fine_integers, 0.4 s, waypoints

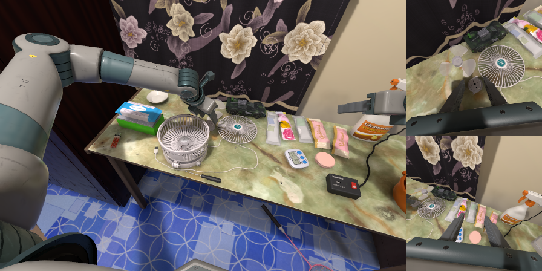R 653 -266 258, 68 18 -71, 25 -97 0, 60. L 703 177 61, 44 -16 -88, -34 -94 0, 56. Base. Head 17 48. Camera 130 23 611, 63 20 -75, 30 -95 0
65314,-26583,25836,-27924,-3592,-11561,6000,70281,17718,6051,29217,-5182,7248,5639,0,0,0,3028,8401

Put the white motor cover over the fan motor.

65326,-26593,25784,-27921,-3593,-11556,6000,70727,17461,2750,29412,-4592,7307,5639,-3,-2,-3,3026,8399
